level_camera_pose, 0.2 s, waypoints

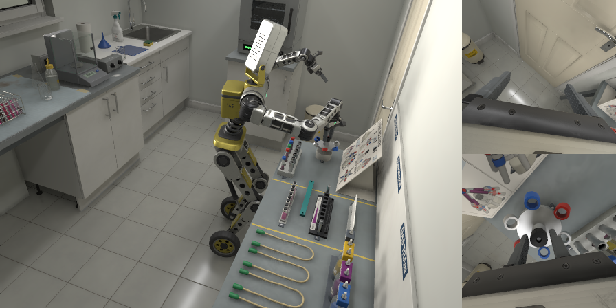R 604 978 1711, 0 100 0, -76 0 -65, 42. L 639 793 2187, 69 71 13, 19 0 -98, 110. Base. Camera 1886, 3 55 84, 100 -6 0
R651744678500600500424500435042 L660698797569571513519500402110 B500500500

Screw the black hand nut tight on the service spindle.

R651744678500600500451500413042
